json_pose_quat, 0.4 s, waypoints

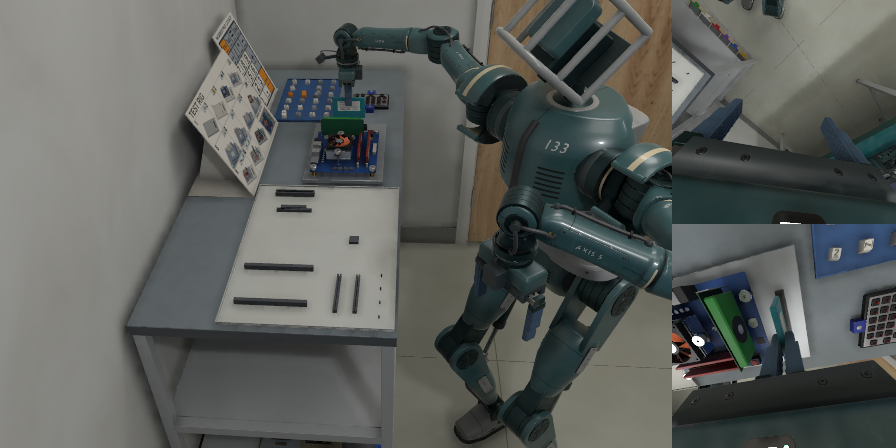R 105 -780 969, 0 1 -100, -57 -82 0, 6. L 413 262 1115, 0 0 -100, 0 100 0, 110. Base. Camera 1015 811 1916, -37 -70 -62, -87 50 -4
{"right": {"position": [0.105, -0.780, 0.969], "rotation": [0.003, -0.954, 0.299, 0.001], "gripper": 0.006}, "left": {"position": [0.413, 0.262, 1.115], "rotation": [0.000, 0.000, -1.000, 0.000], "gripper": 0.110}, "base": [0.000, 0.000, 0.000]}

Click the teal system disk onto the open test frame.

{"right": {"position": [0.102, -0.781, 0.951], "rotation": [0.001, -0.954, 0.300, 0.000], "gripper": 0.000}}
